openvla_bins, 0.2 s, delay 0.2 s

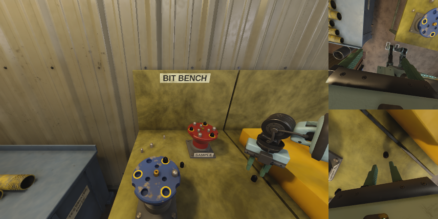R 366 242 440, 0 91 42, 78 26 -56, 33. L -296 46 115, 0 91 41, 100 0 0, 110. Base. Head 0 24. Camera 473, 0 -91 -41

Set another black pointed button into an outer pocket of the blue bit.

130 131 130 128 129 127 76 128 128 128 128 128 128 255 128 128 128 128 128
